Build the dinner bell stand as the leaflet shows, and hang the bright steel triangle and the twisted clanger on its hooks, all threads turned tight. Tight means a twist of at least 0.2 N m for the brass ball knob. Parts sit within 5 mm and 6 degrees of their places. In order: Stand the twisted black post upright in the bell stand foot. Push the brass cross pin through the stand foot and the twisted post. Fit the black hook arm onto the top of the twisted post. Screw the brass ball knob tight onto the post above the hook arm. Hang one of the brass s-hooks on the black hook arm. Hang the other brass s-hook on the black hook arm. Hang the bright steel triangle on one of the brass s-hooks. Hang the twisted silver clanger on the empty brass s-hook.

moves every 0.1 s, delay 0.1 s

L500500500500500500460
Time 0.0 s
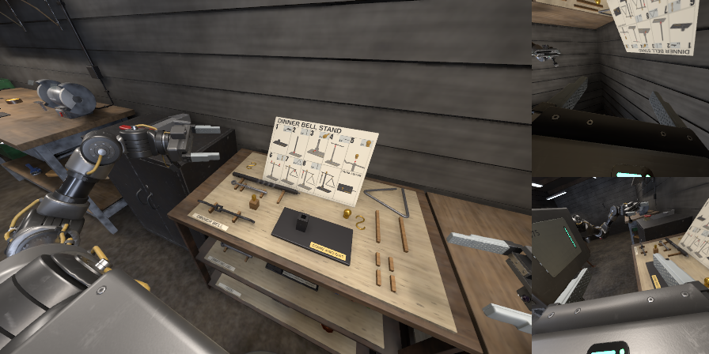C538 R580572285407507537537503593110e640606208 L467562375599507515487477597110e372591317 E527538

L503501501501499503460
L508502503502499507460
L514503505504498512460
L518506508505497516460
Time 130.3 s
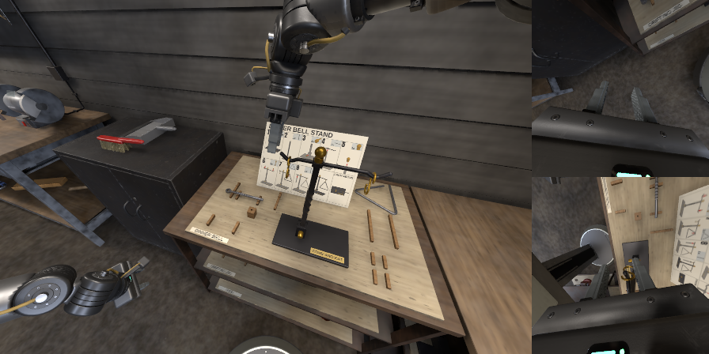C542 R506561350486598486527518595042e556485300 L393670315492588546549544425042e344579256 E500541

B500500564
B500500568
R500500500 B500500573
B500500577
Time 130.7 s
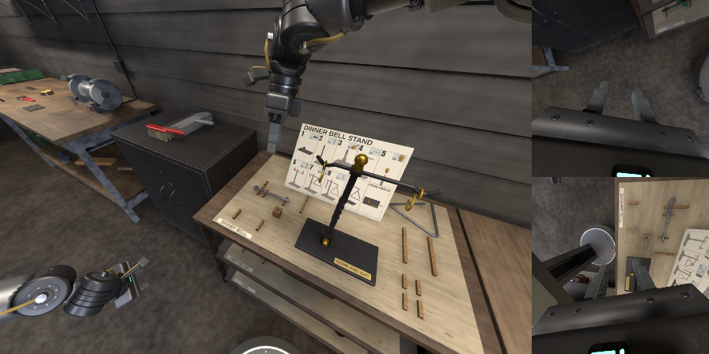C542 R506561350486598486526518595042e556485300 L393670314492588546550544425042e344579256 E500541

B500500579
B500500582
B500500583
B500500584
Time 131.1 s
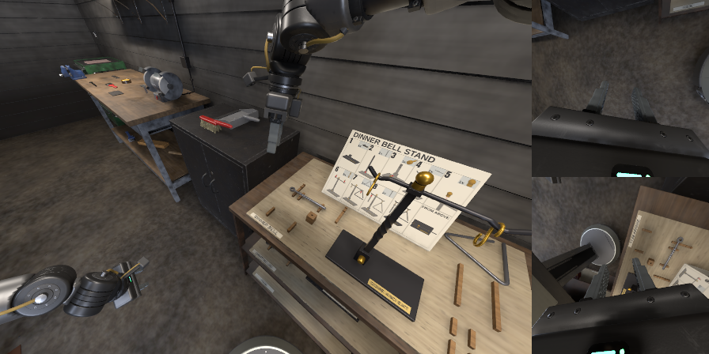C542 R506561350486598486526518595042e556485300 L393670314492588546550544425042e344579256 E500541

B500500583
B500500580
B500500578
B500500573
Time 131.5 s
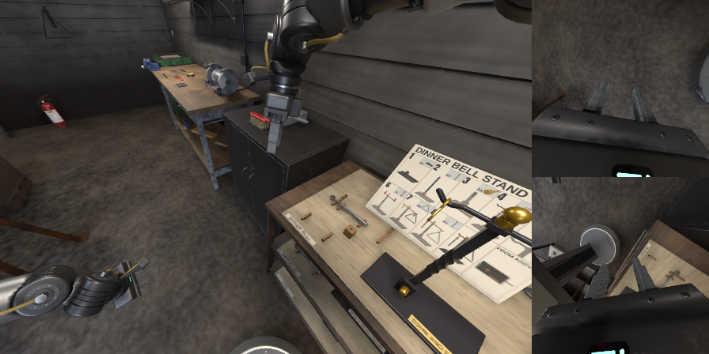C542 R506561350486598486526518595042e556485300 L393670314492588546550544425042e344579256 E500541

B500500568
B500500563
B500500557
B500500550
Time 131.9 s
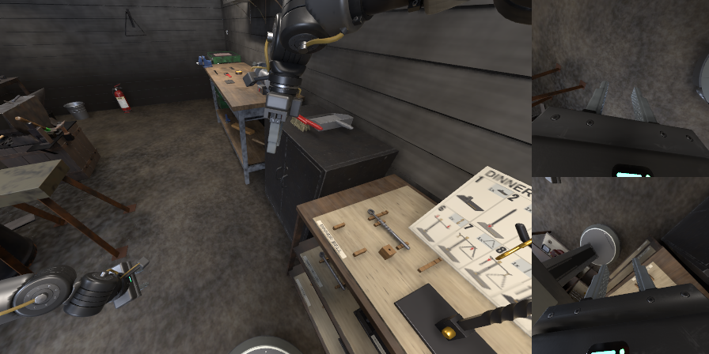C541 R506561350486598486526518595042e556485300 L393670314492588546550544425042e344579256 E500541

B500500541
R502500500 B500500534
B500500525
L501500501 B500500516
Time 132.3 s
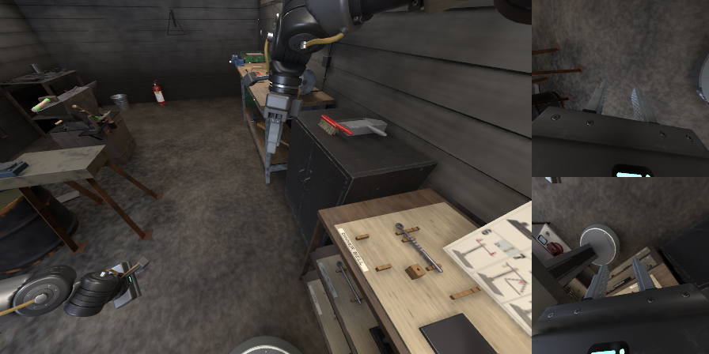C541 R506561350486598486526518595042e556485300 L393670314492588546550544425042e344579256 E500541

R502500500500501500500 B500500507
B505500502
B517500500
B532500499
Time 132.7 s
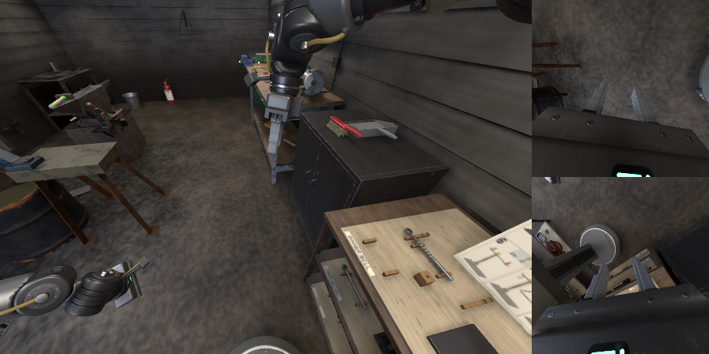C541 R506561350486598486527517595042e556485300 L393670315492588546550544425042e344579257 E500541

B545500499
L500502504 B554500500
B560500500
B560500500
